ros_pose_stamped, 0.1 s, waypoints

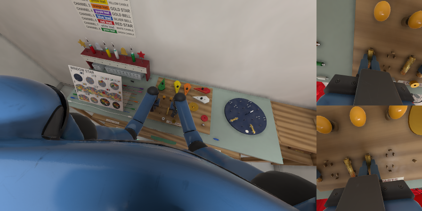R 472 -19 23, 0 0 -100, 1 -100 0, 12. L 472 161 23, 0 1 -100, 0 -100 -1, 12. Base. Camera 91 17 851, 44 12 -89, 27 -96 0
right_pose: {position: {x: 0.4720, y: -0.0187, z: 0.0230}, orientation: {x: 1.000, y: 0.005, z: 0.000, w: 0.001}}
right_gripper: {position: 0.0122}
left_pose: {position: {x: 0.4716, y: 0.1613, z: 0.0227}, orientation: {x: -1.000, y: 0.000, z: 0.002, w: 0.004}}
left_gripper: {position: 0.0122}
base: {forward: 0.0000, left: 0.0000, turn_left: 0.000}

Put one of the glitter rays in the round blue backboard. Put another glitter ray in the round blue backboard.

right_pose: {position: {x: 0.4715, y: -0.0189, z: 0.0422}, orientation: {x: 1.000, y: 0.005, z: 0.001, w: 0.000}}
right_gripper: {position: 0.0002}
left_pose: {position: {x: 0.4715, y: 0.1612, z: 0.0418}, orientation: {x: -1.000, y: 0.000, z: 0.000, w: 0.000}}
left_gripper: {position: 0.0002}
base: {forward: 0.0000, left: -0.0004, turn_left: 0.000}
